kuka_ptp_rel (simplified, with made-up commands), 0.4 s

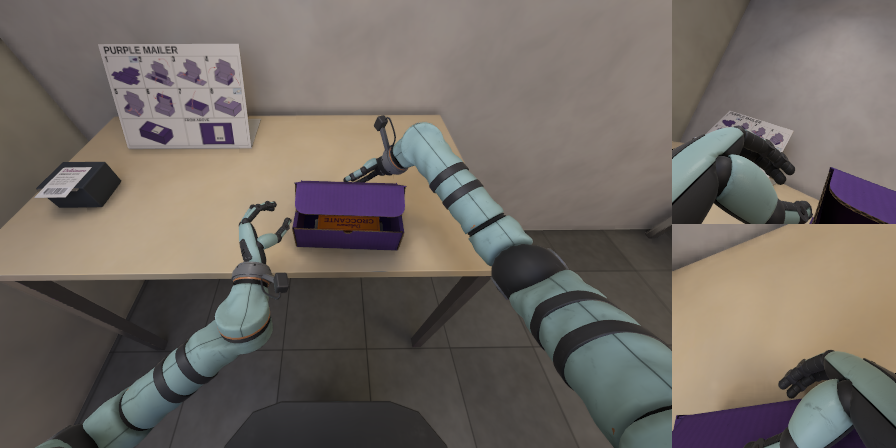R joints 63 22 -24 64 82 -86 107, 653 -41 890, -11 85 -51, 70 -30 -65, 59, tips 16 3 104, 18 74 105, 4 74 105. L joints 15 28 -39 126 -41 -65 152, 488 113 948, 83 -53 -17, -54 -72 -43, 28, tips 13 -19 104, 18 -60 105, 4 -60 105. Torso joints 214. Base. Head 0 42. Camera 159 1 1330, 62 0 -78, 0 -100 0

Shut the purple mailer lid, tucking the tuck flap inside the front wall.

R: PTP_REL {A1 -0.01, A2 -0.06, A3 -0.02, A4 -0.13, A5 -0.05, A6 0.08, A7 -0.09}
R: GRIP(55.6)
R: SET_thumb({thumb_x -2.9, thumb_y 0.5, thumb_z 0.1})
L: PTP_REL {A1 4.62, A2 -5.40, A3 -4.16, A4 2.39, A5 8.91, A6 -0.28, A7 -6.33}
L: GRIP(28.0)
